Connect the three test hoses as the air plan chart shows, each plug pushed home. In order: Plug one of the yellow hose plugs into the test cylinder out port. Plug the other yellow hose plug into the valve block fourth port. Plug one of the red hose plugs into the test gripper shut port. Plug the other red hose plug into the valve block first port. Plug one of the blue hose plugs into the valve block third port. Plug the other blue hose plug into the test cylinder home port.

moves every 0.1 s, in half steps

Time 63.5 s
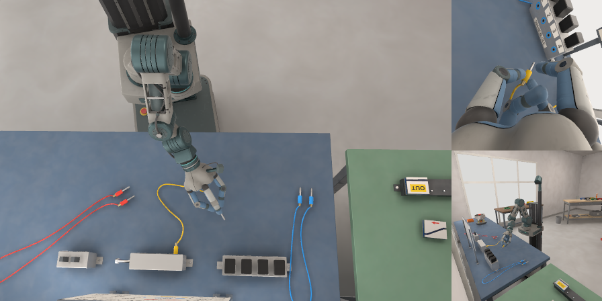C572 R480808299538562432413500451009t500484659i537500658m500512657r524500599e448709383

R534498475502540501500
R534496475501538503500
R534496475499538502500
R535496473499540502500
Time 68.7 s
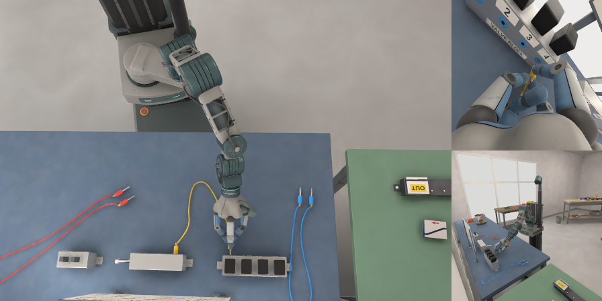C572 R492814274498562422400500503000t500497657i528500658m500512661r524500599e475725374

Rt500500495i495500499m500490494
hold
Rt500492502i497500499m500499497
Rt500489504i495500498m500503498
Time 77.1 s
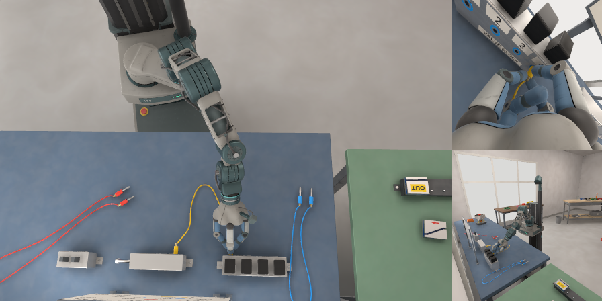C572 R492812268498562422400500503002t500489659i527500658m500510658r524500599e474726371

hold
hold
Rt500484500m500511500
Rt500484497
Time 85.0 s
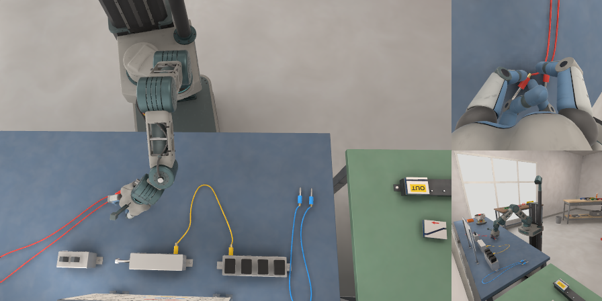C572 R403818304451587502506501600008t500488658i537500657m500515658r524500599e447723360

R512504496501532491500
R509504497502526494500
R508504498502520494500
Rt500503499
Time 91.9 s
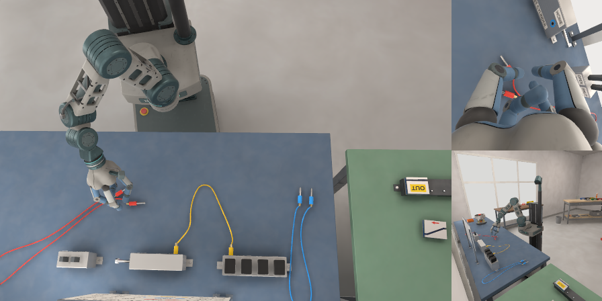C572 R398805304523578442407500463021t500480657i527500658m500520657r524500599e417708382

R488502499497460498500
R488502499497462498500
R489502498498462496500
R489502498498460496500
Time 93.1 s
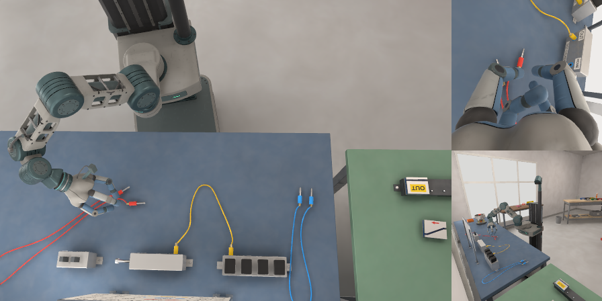C572 R392806304565573479469501405021t500480657i527500658m500520657r524500599e381724362

R492502497498462496500
R492502494498462496500e439532458
R489502495498462496500e436532459
R494508498498468496500e444532465
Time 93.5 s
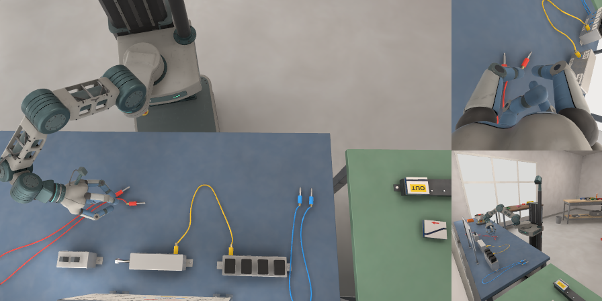C572 R390807303570572497496500400021t500480657i527500658m500520657r524500599e368731353

R507522500498478496500e469526474
R514526500499486497500e488514485
R510516500
hold
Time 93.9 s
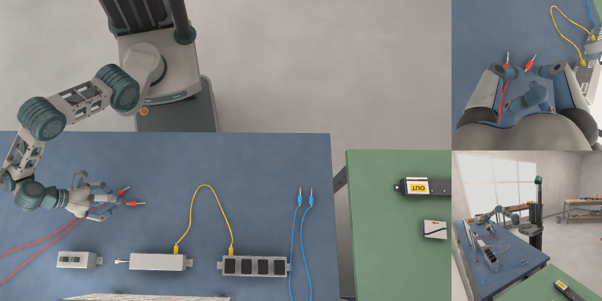C572 R392811304571570504505500400021t500480657i527500658m500520657r524500599e364735350

R500500500
hold
hold
hold
R521508502499502494500
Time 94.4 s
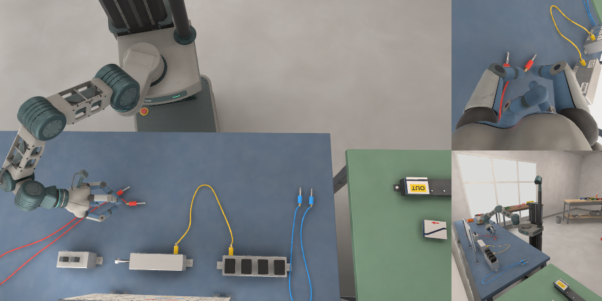C572 R392811304571570503505500400021t500480657i527500658m500520657r524500599e364734350

R540518501501502488500e505498496
R548524501502502487500
R538524501501504488500
R526522501500502493500
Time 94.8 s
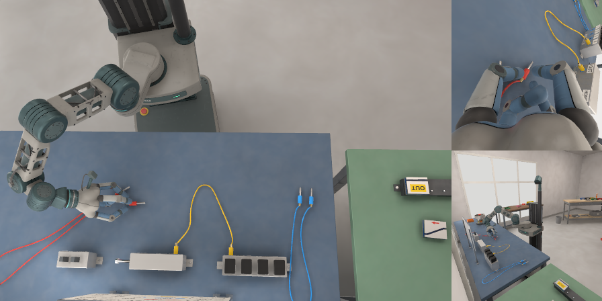C572 R401815304577564502503500400021t500480657i527500658m500520657r524500599e365735348

R516520501499500497500
R504522501
R502520501
hold
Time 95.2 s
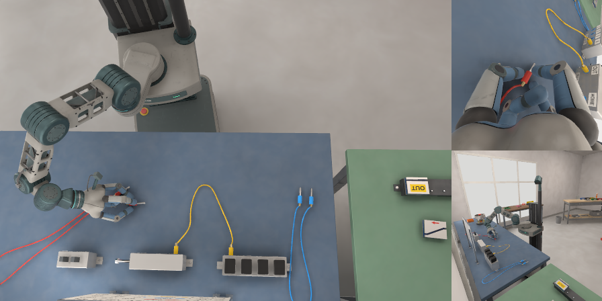C572 R403819304578563502503500400021t500480657i527500658m500520657r524500599e366737347

R500504500
Rt500500501m500501501
hold
Rt500499502m500501502
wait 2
R501504498t500498501
Rt500509499i505500499m500495500
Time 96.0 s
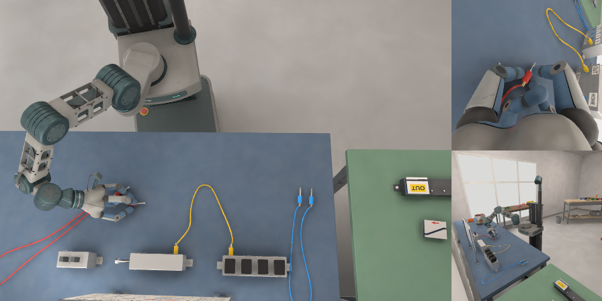C572 R403819304578563502503500400020t500481658i527500658m500519658r524500599e365737347

Rt500507501m500491497
Rt500507501i506500500
Rt500508500i507500501
Rt500509498m500494498
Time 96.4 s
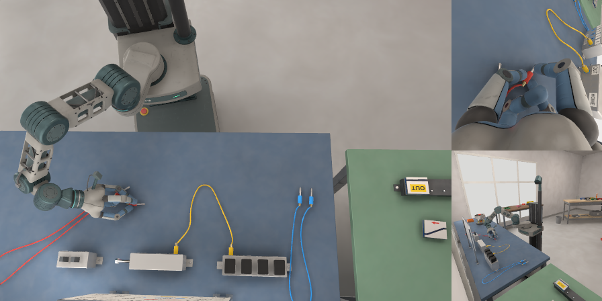C572 R403819304578563502503500400008t500488660i534500657m500515658r524500599e365737347

Rt500509495
Rt500503497i502500500m500493497
Rt500496499
Rt500493500
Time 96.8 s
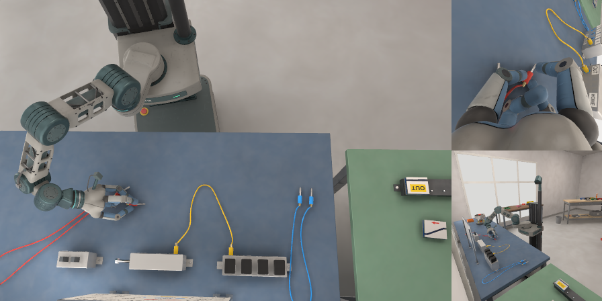C572 R403819304578563502503500400009t500487658i537500658m500515658r524500599e365737347

Rt500493499
R500504500500500500500t500496499
Rt500501499
Rt500506500m500495498
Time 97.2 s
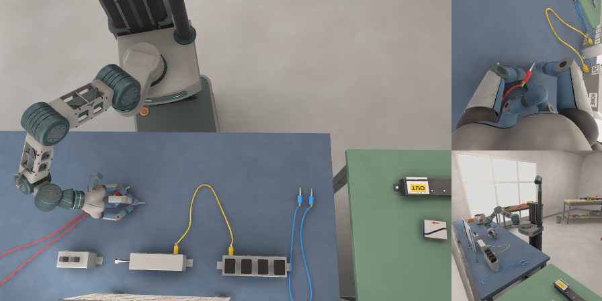C572 R403819304578563502503500400009t500484657i537500658m500512656r524500599e365737347

Rt500502500m500494498
R500502500t500500499
Rt500499500m500493497
R500500500m500494497
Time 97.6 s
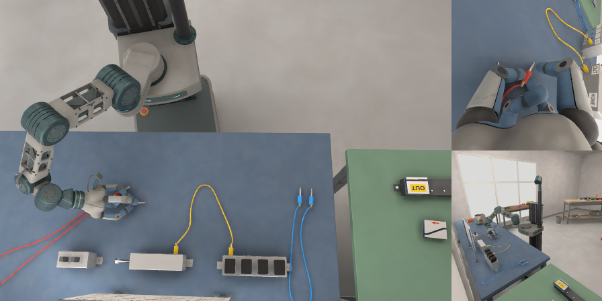C572 R403819304578563502503500400009t500483658i537500658m500511657r524500599e365737347

Rt500501500
R500498500m500496498
Rm500496498
R500496500m500495498
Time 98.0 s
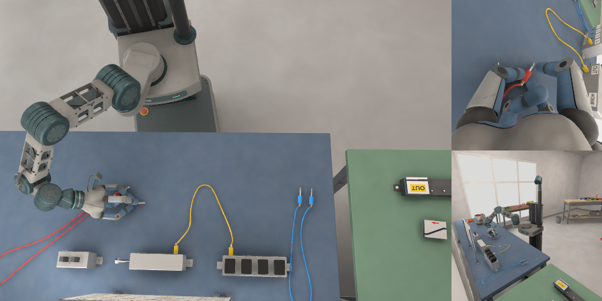C572 R403819304578563502503500400009t500483658i537500658m500511656r524500599e366737347

hold
R499496502m500494498
R500492500m500494497
R500486500
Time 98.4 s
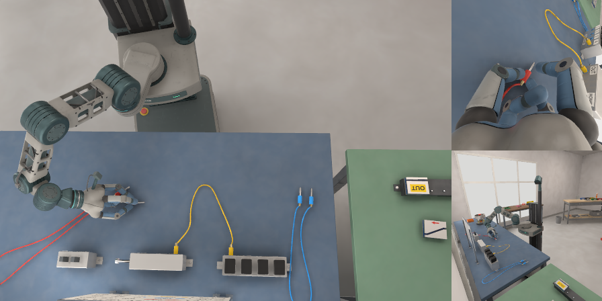C572 R403818304578563502503500400009t500482658i537500658m500510657r524500599e366736347

R500478500
R500466500
R500460500
R500472500
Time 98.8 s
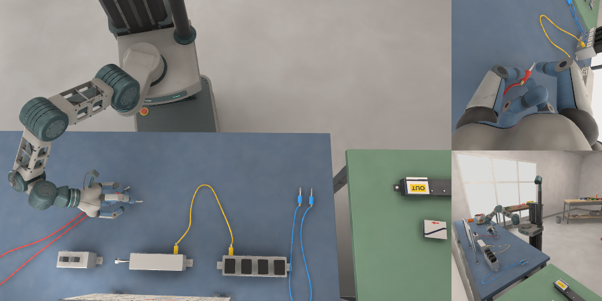C572 R403811304578563502503500400009t500482658i537500658m500509656r524500599e366733349

hold
R500500500
hold
hold
R492500497500508500500
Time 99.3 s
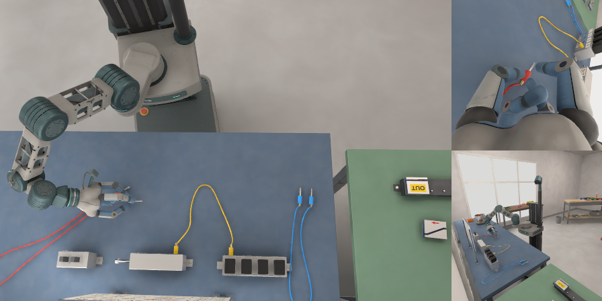C572 R403810304578563502503500400009t500482658i537500658m500509656r524500599e366733349

R483498496500518500500
R473496496500528500500
R467498495500534500500
R466498494500536500500
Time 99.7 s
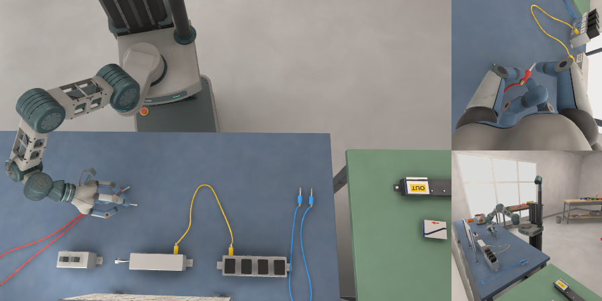C572 R398810302577563487484500401009t500482658i537500658m500509656r524500599e365729354

R466496494500536500500
R464496492500536500500
R464496492500536500500
R464496492500536500500
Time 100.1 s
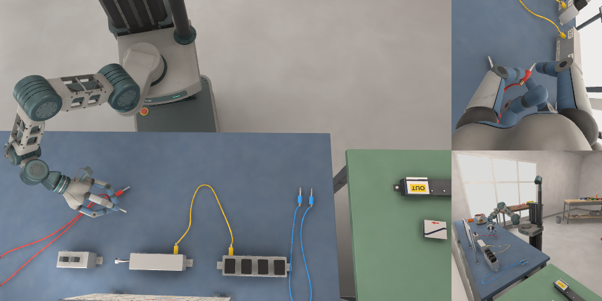C572 R391809301572562470462500408009t500482658i537500658m500509656r524500599e365724361

R467496492502538501500
R467498492501538503500
R467498492499536502500
R466496494500536500500
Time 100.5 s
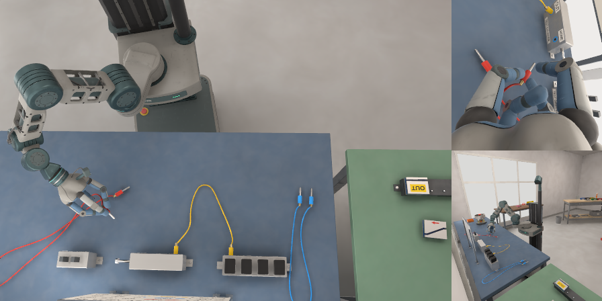C572 R382809298559563450435499424009t500482658i537500658m500509656r524500599e367719367

R466496494500536500500
R467496492500536500500
R466496489500538500500
R465498491500538500500
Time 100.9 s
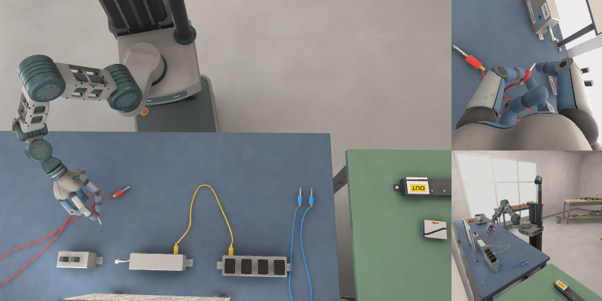C572 R376808296546563437419500441009t500482658i537500658m500509656r524500599e371716371

R467498492500536500500
R468496490500536500500
R468496490502538501500
R470496491501538503500
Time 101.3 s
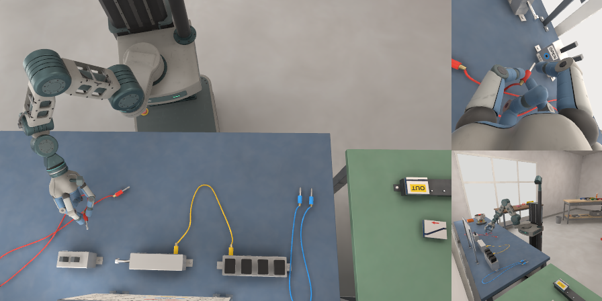C572 R367807294525563426405500468009t500482658i537500658m500509656r524500599e376713373

R466498489499536502500
R468504476500534500500
R471512461500530500500
R485516454500520500500
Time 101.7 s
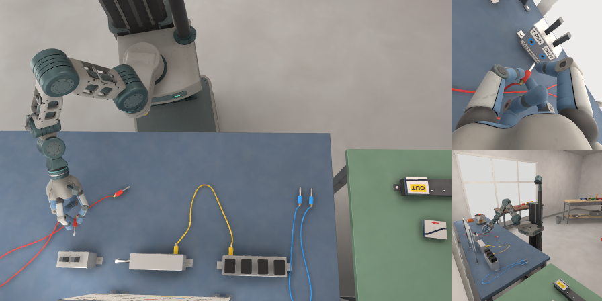C572 R360808290508563423400500490009t500482658i537500658m500509656r524500599e381713371

R493518457
R496512473
hold
hold
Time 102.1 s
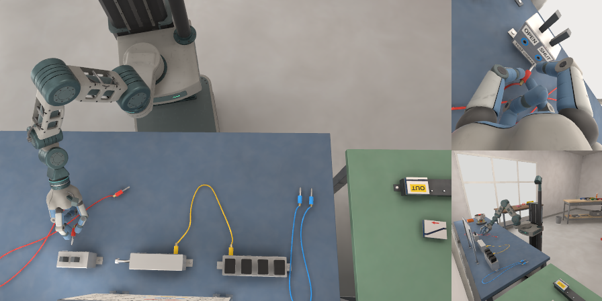C572 R359811282503563422400500496009t500482658i537500658m500509656r524500599e381715367

hold
hold
R499500487500496500500
R496500473500492500500
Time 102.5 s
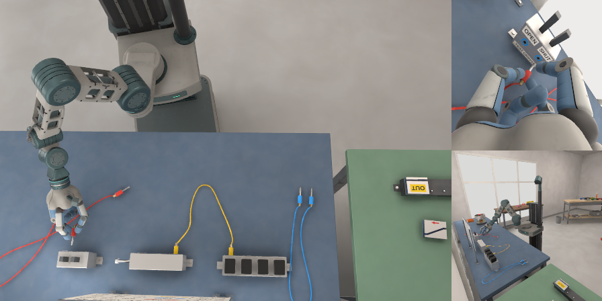C572 R359811282504563422400500495009t500482658i537500658m500509656r524500599e381716367

R496500473500492500500
R498500482
R501498488
R501500488
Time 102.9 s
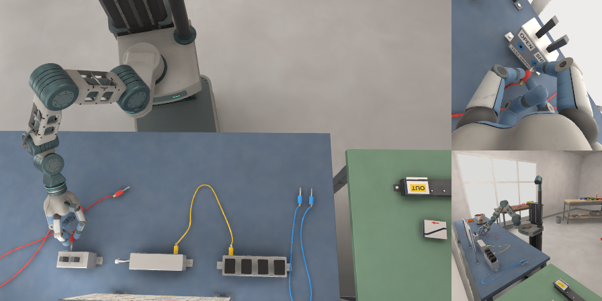C572 R358811277507563422400500492009t500482658i537500658m500509656r524500599e379717364

R501500488
R499500487
hold
hold
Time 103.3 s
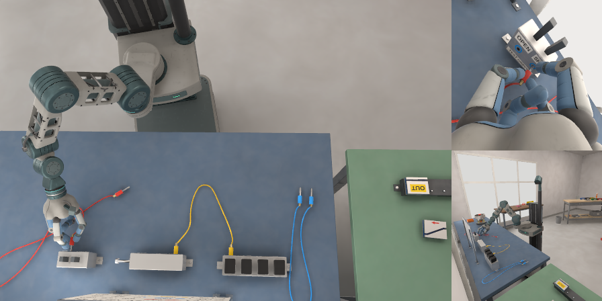C572 R358811275507563422400500492008t500482658i537500658m500509656r524500599e379718363

R501504498
R501510498
R499508497
hold
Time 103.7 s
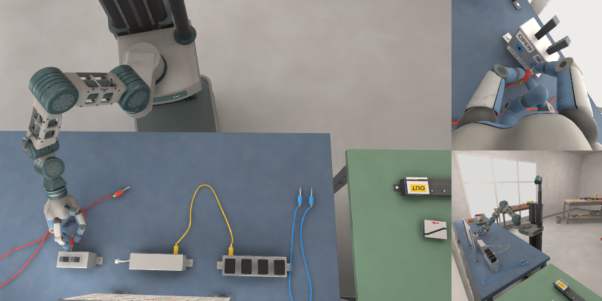C572 R358812275506563422400500492008t500482658i537500658m500509656r524500599e379719362

hold
R501502498500502500500
R501502498500504500500
R501502498500504500500
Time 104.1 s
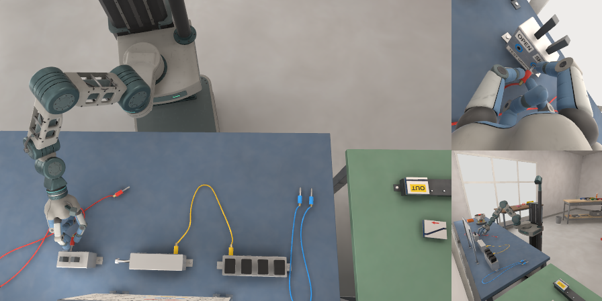C572 R358812275505563422400500493008t500482658i537500658m500509656r524500599e379718362

R501502498500504500500
R500502500500504500500
R500502500500506500500
R500504500
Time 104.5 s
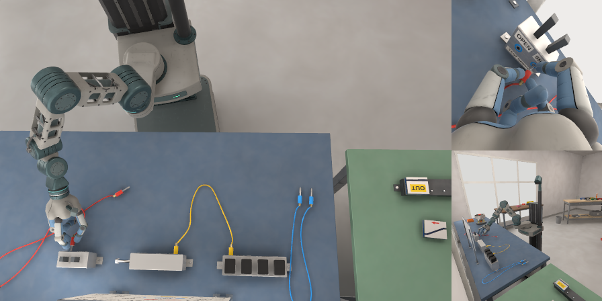C572 R358812275503562422400500496008t500482658i537500658m500509656r524500599e380718362

R500502500500504500500
R500502500500506500500
R502502501
R502504501499504502500
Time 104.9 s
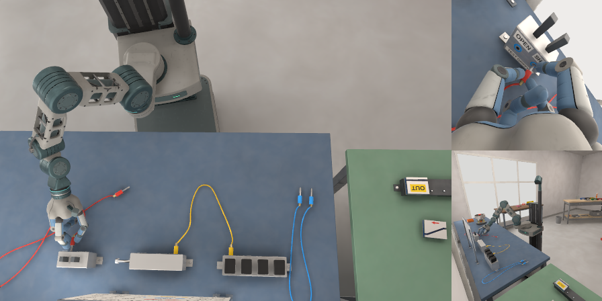C572 R358812275500562422400500500008t500482658i537500658m500509656r524500599e382718362

R500504500500506500500
hold
R501504503500504500500
R504506508
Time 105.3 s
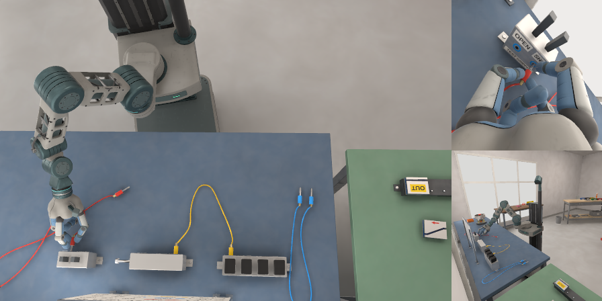C572 R358812275498562421400500503008t500482658i537500658m500509656r524500599e383717362

R508508513502502501500
R508506517
R506504516m500495498
R505502511t500501500m500495497
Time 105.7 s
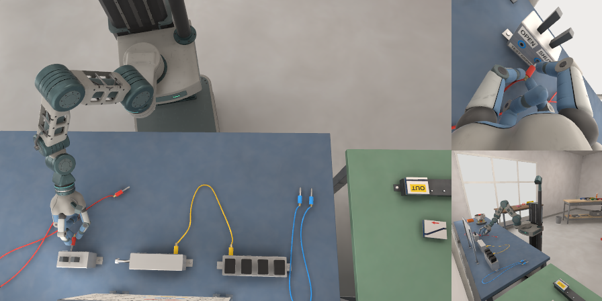C572 R359813278497562422400499504006t500483658i537500658m500508656r524500599e384717364

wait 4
Rm500497499
Rm500497498
hold
hold
Rt500508499i489500500m500504503
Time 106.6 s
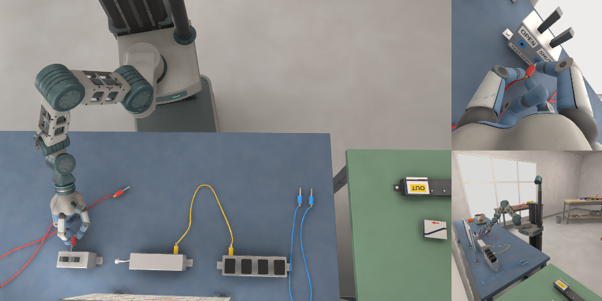C572 R359813278497562422400499504006t500482659i537500658m500507654r524500599e384717364

Rm500506505
Rt500508499m500507505
Rt500510497
Rt500511496m500499500
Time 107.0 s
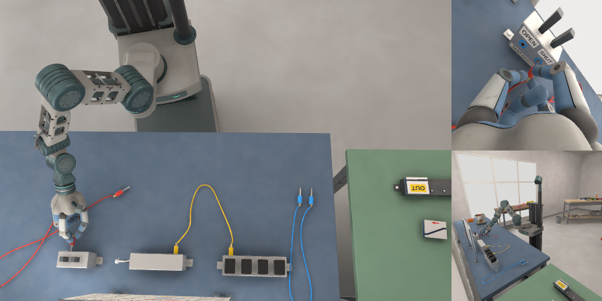C572 R360813278497562422400500503006t500490659i526500658m500515660r524500599e384717364

Rt500510495m500493496
Rt500508494m500489493
Rt500505494
Rt500503495
